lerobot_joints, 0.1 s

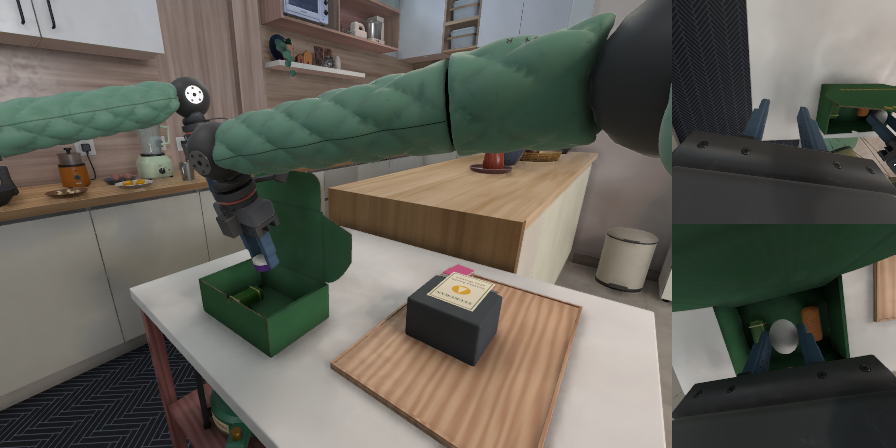R joints 104 9 -100 95 85 -85 105, 756 183 124, 29 -10 -95, -32 -95 1, 36. L joints 97 51 -85 79 99 -94 -1, 907 409 213, 6 -16 -99, -51 -85 11, 40. Torso joints 450. Base. Camera 305 -138 364, 89 34 -31, 36 -93 -1
{"right_j1.pos": 103.6, "right_j2.pos": 8.7, "right_j3.pos": -100.1, "right_j4.pos": 94.9, "right_j5.pos": 84.7, "right_j6.pos": -85.5, "right_j7.pos": 104.9, "right_grip.pos": 33, "left_j1.pos": 97.3, "left_j2.pos": 51.0, "left_j3.pos": -85.0, "left_j4.pos": 79.2, "left_j5.pos": 98.6, "left_j6.pos": -93.5, "left_j7.pos": -1.1, "left_grip.pos": 36, "t1.pos": 450.5, "forward.pos": 0.0, "left.pos": 0.0, "turn_left.pos": 0.0}

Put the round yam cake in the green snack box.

{"right_j1.pos": 103.5, "right_j2.pos": 8.1, "right_j3.pos": -100.1, "right_j4.pos": 94.3, "right_j5.pos": 84.5, "right_j6.pos": -85.2, "right_j7.pos": 104.8, "right_grip.pos": 32, "left_j1.pos": 97.3, "left_j2.pos": 51.0, "left_j3.pos": -85.0, "left_j4.pos": 79.2, "left_j5.pos": 98.6, "left_j6.pos": -93.5, "left_j7.pos": -1.1, "left_grip.pos": 36, "t1.pos": 450.7, "forward.pos": 0.1, "left.pos": 0.1, "turn_left.pos": 0.0}
